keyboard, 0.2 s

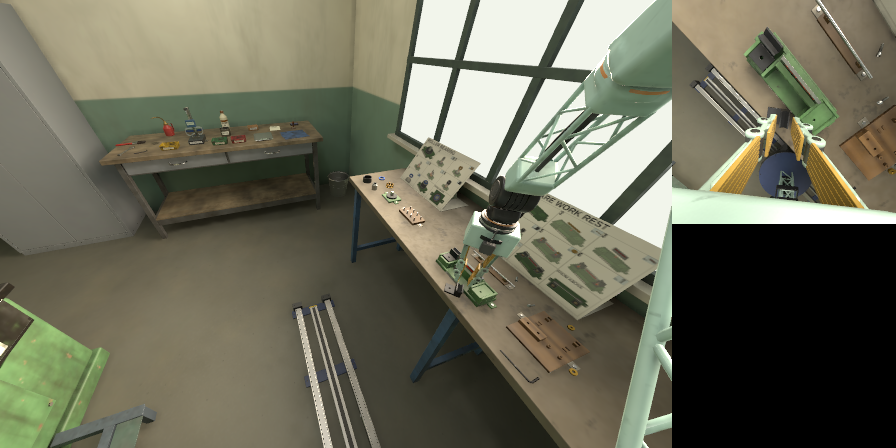R 454 637 496, 0 100 0, 86 0 -51, 30. Base. Camera 729, 0 63 78, 100 0 0

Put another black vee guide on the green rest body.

> a1 f22 s3 x1
